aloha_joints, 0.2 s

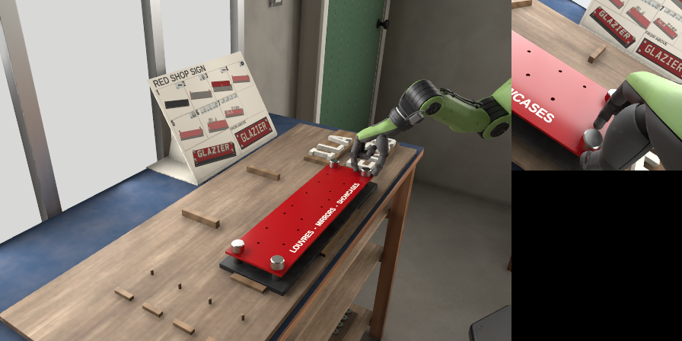R joints 20 25 96 -86 56, 571 -369 68, 14 10 -98, 58 -81 0, 19, tips 14 24 125, 15 71 125, 7 45 73, -10 40 66. Torso joints 739. Base. Camera 1312 390 579, -43 -78 -45, -88 48 1
[0.345, 0.431, 1.671, -1.500, 0.971, 0.20, 0.014, 0.024, 0.125, 0.015, 0.071, 0.125, 0.007, 0.045, 0.073, -0.010, 0.040, 0.066, 0.739, 0.000, 0.000, 0.000]

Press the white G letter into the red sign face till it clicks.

[0.386, 0.429, 1.679, -1.560, 0.855, 0.20, 0.015, 0.023, 0.125, 0.015, 0.071, 0.125, 0.007, 0.044, 0.074, -0.010, 0.040, 0.066, 0.739, 0.000, 0.000, 0.000]
